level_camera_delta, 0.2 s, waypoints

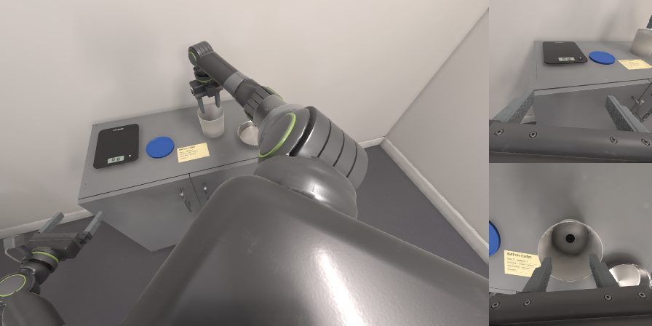R -138 538 671, 0 100 1, 85 0 52, 57. L -490 587 227, -2 34 94, 100 0 2, 110. Camera 1474, 0 81 59, 100 0 0

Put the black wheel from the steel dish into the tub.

R508463482500500500540
